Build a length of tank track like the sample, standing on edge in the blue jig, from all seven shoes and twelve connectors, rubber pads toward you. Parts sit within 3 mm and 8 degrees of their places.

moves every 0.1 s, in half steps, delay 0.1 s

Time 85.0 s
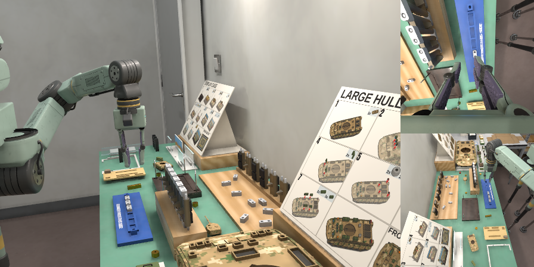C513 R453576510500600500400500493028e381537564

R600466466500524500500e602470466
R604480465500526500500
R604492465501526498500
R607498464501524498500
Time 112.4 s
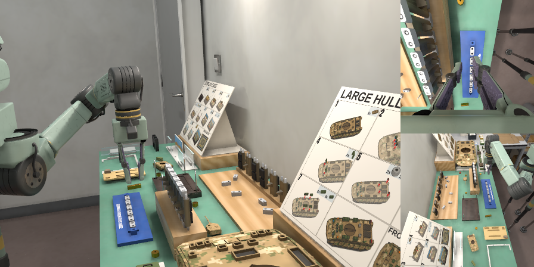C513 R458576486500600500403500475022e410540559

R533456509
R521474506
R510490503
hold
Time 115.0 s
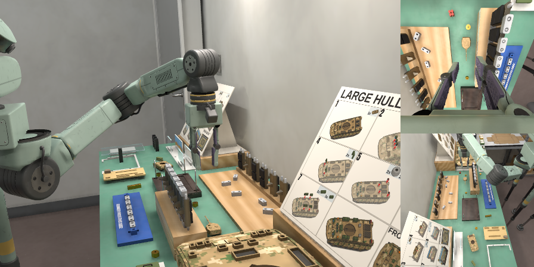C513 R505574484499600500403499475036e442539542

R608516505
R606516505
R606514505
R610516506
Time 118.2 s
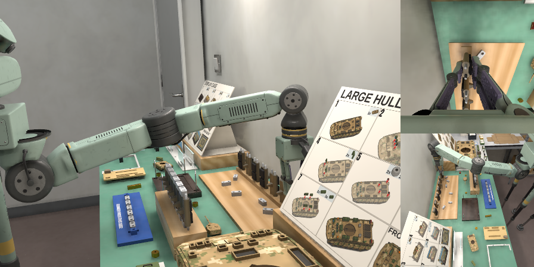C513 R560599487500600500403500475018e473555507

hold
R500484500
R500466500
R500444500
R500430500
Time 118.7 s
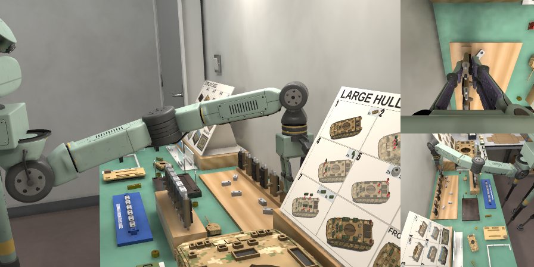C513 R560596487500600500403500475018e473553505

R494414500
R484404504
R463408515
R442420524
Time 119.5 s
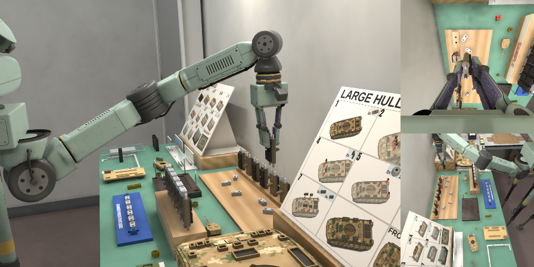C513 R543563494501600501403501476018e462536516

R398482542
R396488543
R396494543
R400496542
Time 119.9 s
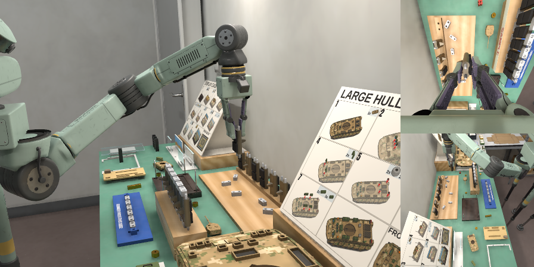C513 R521559503502600501403502476018e444534536

R400500542
R396502541
R396504541
R398504542
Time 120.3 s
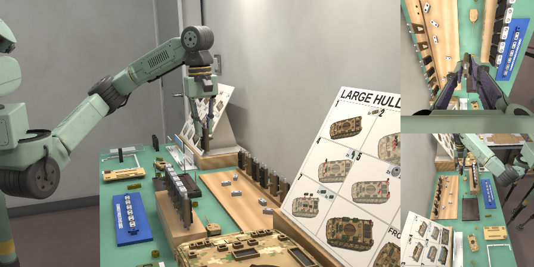C513 R497558513501600501403501476018e421535552

R398506544e398508535
R398508542e388498525
R399512540e390504519
R400516542499498502500e382502509
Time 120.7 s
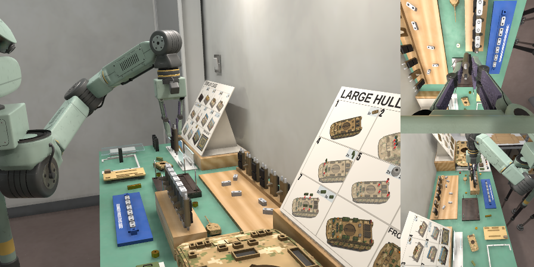C513 R474560522501600501403501476018e397537558

R402522543e385510503
R403526539e385516497
R406538537e379516487
R412550535e378510475
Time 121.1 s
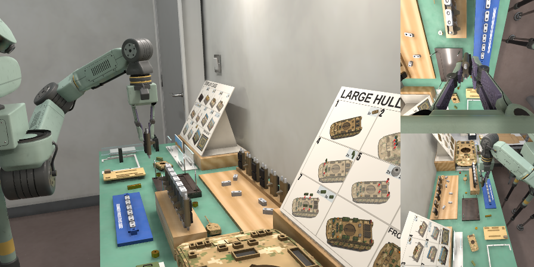C513 R453565530501600501403501475018e370540557

R426564530e400526478
R443576522e419528479
R463582515499500502500e439518480
R479578509e461522490
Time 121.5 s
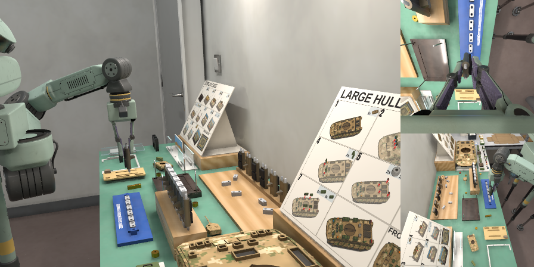C513 R439578536501600500403501475018e354544553

R491564504e482526499
R498548501e491522504
R500522500
hold
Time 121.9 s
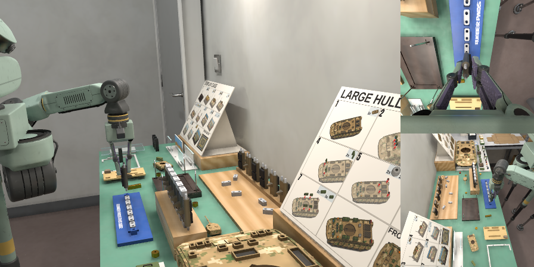C513 R436593537500600500403500475018e349549552

R500500500
hold
hold
R500506500
R500514500
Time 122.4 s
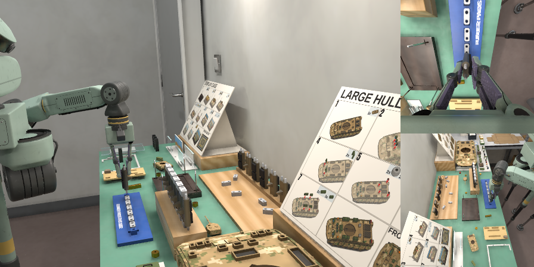C513 R436594537500600500403500475018e349549552

R500520500
R500520500
R500518500
R500516500
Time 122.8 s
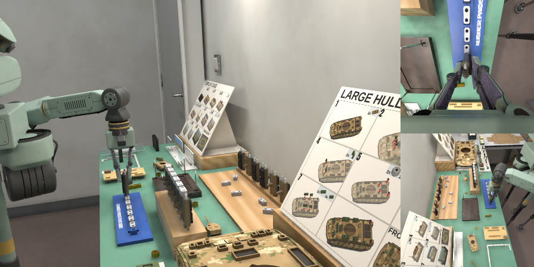C513 R436599537500600500403500475018e348551552

R500510500
hold
hold
R500504500500500500510
hold
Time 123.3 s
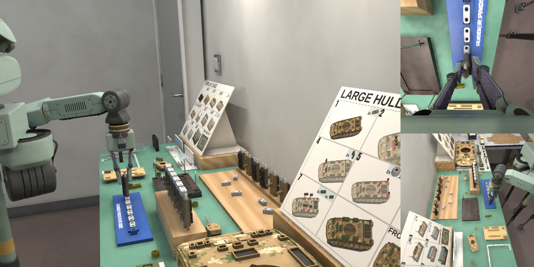C513 R436599537500600500403500475018e348552553

hold
hold
R500490500
R500472500
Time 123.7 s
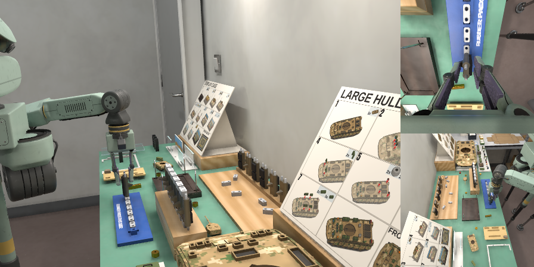C513 R436600537500600500403500475029e348552553

R502452499
R507430498500496500500
R527426493500484500500
R555430486500464500500e563440504
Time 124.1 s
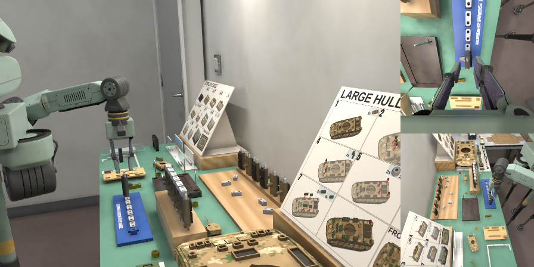C513 R439586536500600500405500470029e352544552

R578444479500444500507e587452514
R585460477500430500500e603480527
R587470475500420500500e608494528
R590478474498416499500e610502522
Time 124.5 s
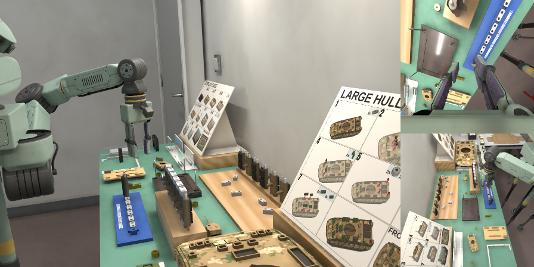C513 R454576532500600500426500433036e367538555

R590482474501416498500e601492510
R589488476501418498500e597490500
R591492474501418498500e590478488
R593498475501418498500e588476481
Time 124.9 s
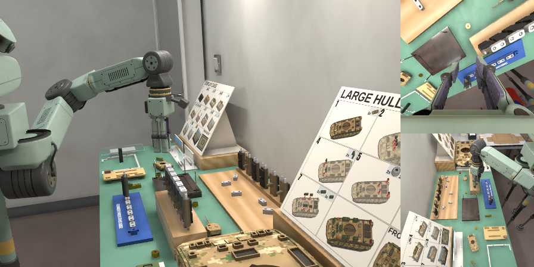C513 R474573527499600500480499402036e390536558

R591500474502418499500e586486481
R589502476501418498500e591504484
R591504474501418498500e589500478
R589506476501420498500e585506475
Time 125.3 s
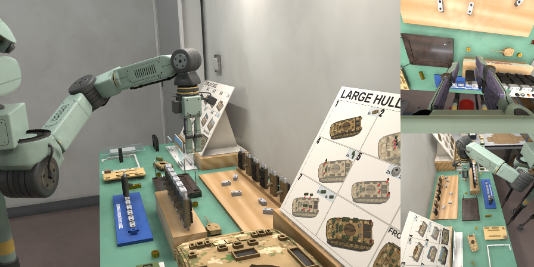C513 R494573521499600499540500409036e411534554

R591506474501416498500e585506468
R591510476501418498500e579496459
R593510475502418499500e576496454
R591512476503418497500e582514455
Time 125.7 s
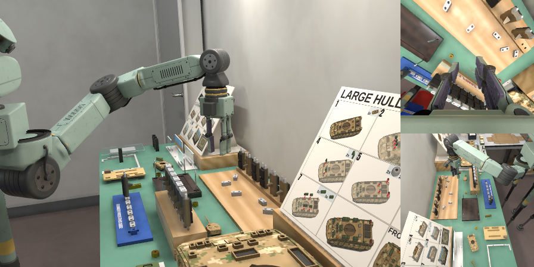C513 R516574515499600500590501456036e434533544

R593514475501418498500e579518450
R593518475501420498500e578512440
R593518475502434499500
R598518474503454497500
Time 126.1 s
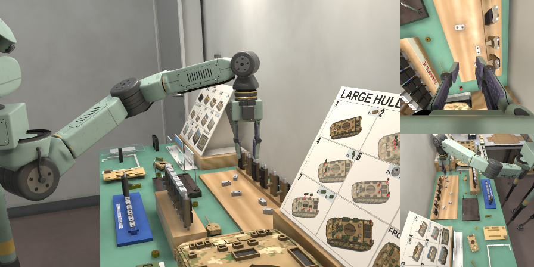C513 R534577510499600499600501507036e448536534

R595524475501472496500
R591534476
R569540483
R535540493
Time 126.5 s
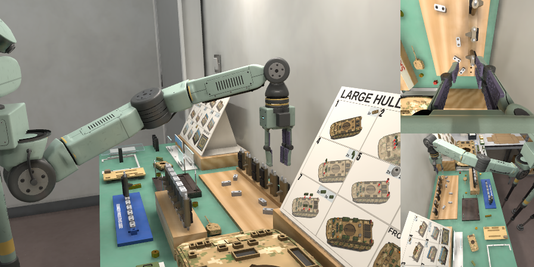C513 R555584504499600499597501525036e468544511

R512530501
R503514505
hold
R502502501500500500500
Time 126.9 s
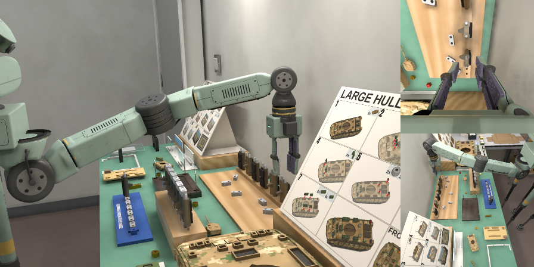C513 R557588504500600500597500524036e469546511

hold
hold
hold
R499510502
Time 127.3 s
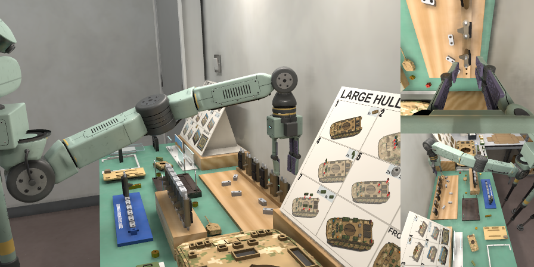C513 R557588504500600500597500524036e469546510

R499524502
R499536502
R500540500
R500536500
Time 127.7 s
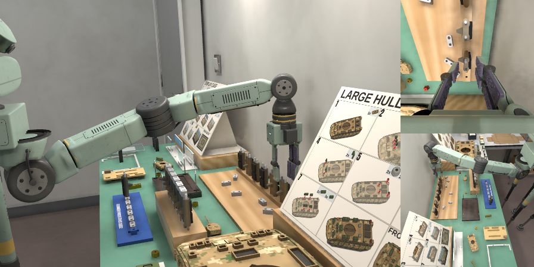C513 R557595504500600500597500524036e469549514

R500530500
R501516498
hold
hold
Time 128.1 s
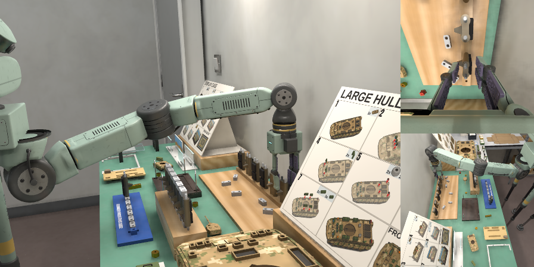C513 R557599504500600500597500524036e468551515

R499500502500500500464
hold
R500500500
hold
hold
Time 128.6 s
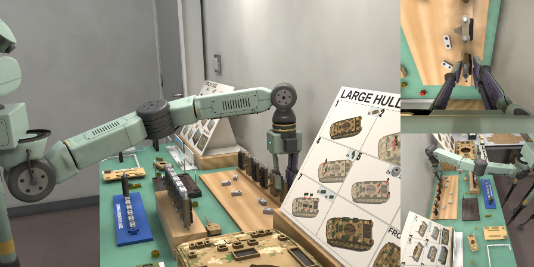C513 R557599504500600500597500524020e468551515

hold
hold
hold
hold
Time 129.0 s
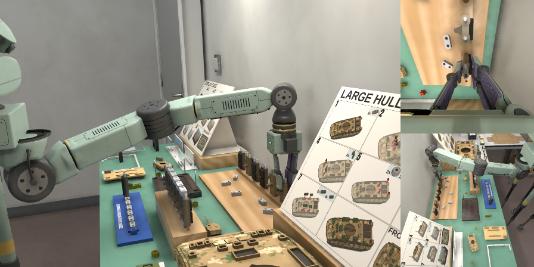C513 R557599504500600500597500524018e468551515

hold
R500482500
R498464499
R489446501
R476436504500504500500
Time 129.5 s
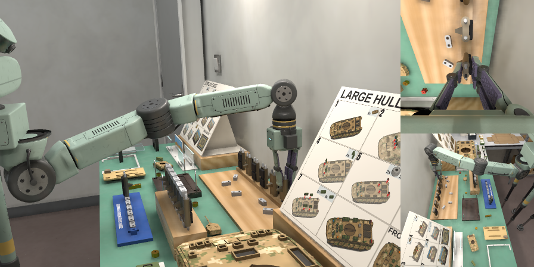C513 R557594504500600500597500525018e468547514

R450434510500518500500
R424434515500534500500
R413438519499556502500
R408440519499576502500
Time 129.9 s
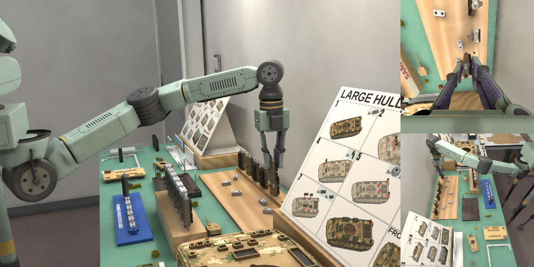C513 R547581506501600501599499511018e460540523

R409446518499584502500
R406450519499586504500
R404452518499586504500
R402456520499588502500
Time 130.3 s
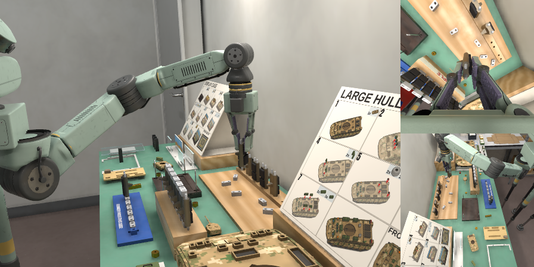C513 R526569510501600501588499453018e444533536

R397462521499590502500e431508552
R397468521499588504500
R399476521499586504500
R397482521499586502500e425512540
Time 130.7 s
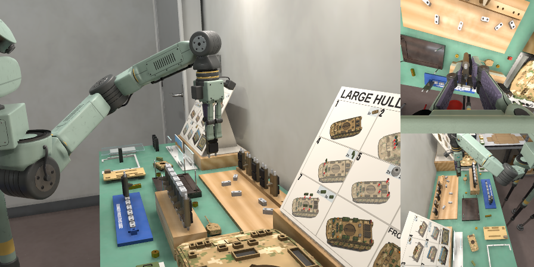C513 R504561514501600500540500409018e428534548

R393490522499588502500e416510538
R393496522499588504500e407506532
R393504522499588504500e398504525
R394510520499588502500e394506518
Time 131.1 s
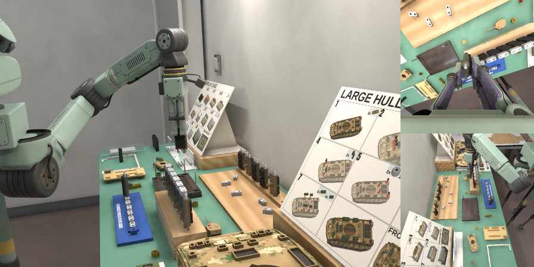C513 R482558518501600500477501403018e409536556

R396518520499590502500e383506511
R397528521499588502500e378504501
R404542518499580504500e381512496
R411556516499572504500e390526494
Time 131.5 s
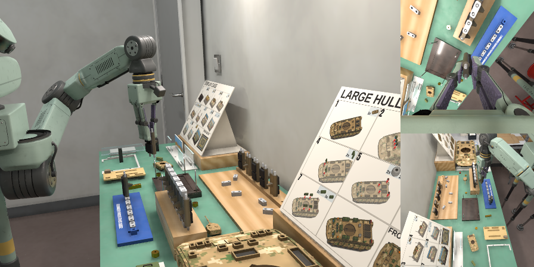C513 R459563522501600501422501438018e384538558

R426570516499552502500e399532490
R441580512498530501500e414534490
R461584506e437536494
R478580505e450514487
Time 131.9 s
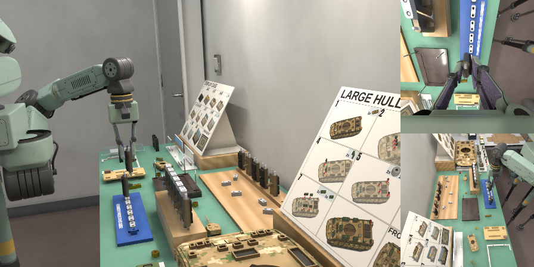C513 R442578525500600500404500473018e361544556

R491568502500500500500e468502488
R496548501e485508496
R498524499e494510500
R500506500
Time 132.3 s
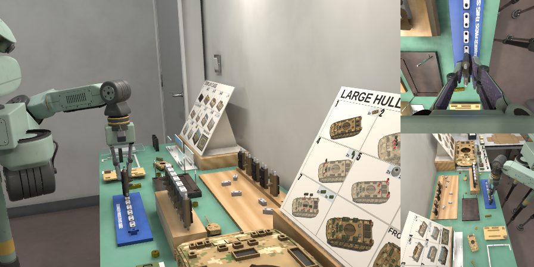C513 R439593526500600500403500474018e354548554

hold
hold
hold
R498506506
R497514510
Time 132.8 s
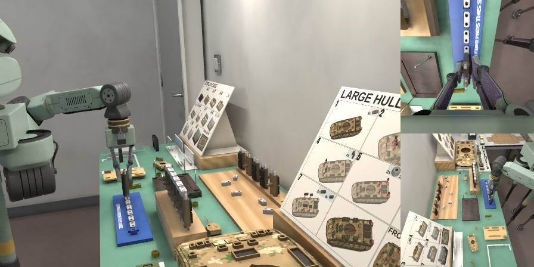C513 R439594526500600500403500474018e354548554

R498520506
R499520502
R500518500
R500516500
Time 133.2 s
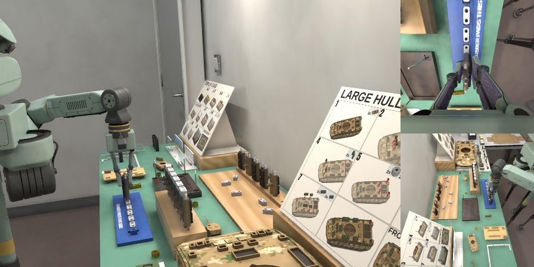C513 R439599527500600500403500474018e353550555

R500510500
hold
hold
R500502500500500500510
hold
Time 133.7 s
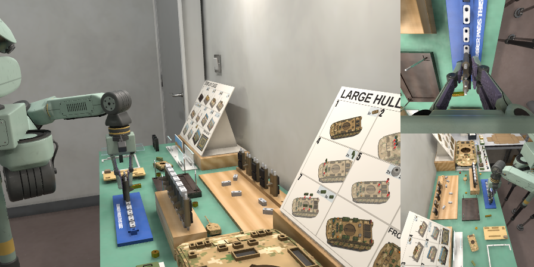C513 R439600527500600500403500474018e353551555

hold
hold
Re497488495
Re491468485
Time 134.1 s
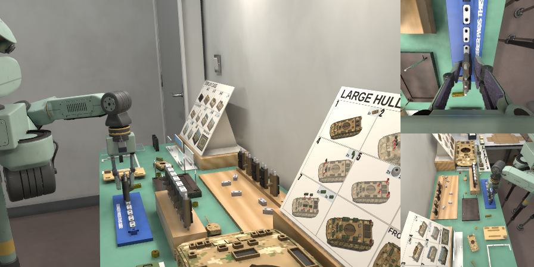C513 R439600527500600500403500474028e353551555

Re489456479
Re491458479
R500484500e496482491
R500466500e501496498
